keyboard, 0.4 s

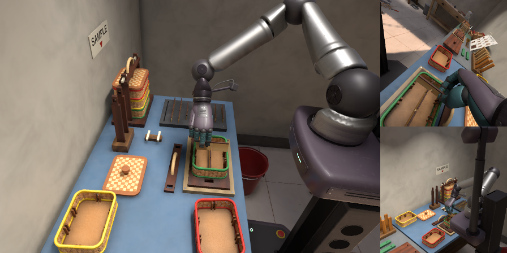R 88 581 629, 5 100 0, -2 0 -100, 0, tips 15 39 124, 21 55 124, 4 54 124, -10 40 66, -21 39 59. Base. Camera 717, 4 63 77, 100 -6 0

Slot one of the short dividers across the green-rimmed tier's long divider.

> f5
